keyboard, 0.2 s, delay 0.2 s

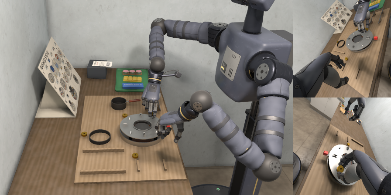R 73 788 1283, -1 100 0, -19 0 -98, 17, tips 14 30 124, 23 63 125, 6 62 125, -10 43 56, -22 42 50. L 124 710 990, 0 100 0, 85 0 -52, 35, tips 15 -22 125, 24 -72 125, 6 -72 125, -10 -40 66, -21 -39 59. Base. Camera 1732, 3 48 87, 100 -5 0

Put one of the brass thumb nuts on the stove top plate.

R> a1 f5 x14
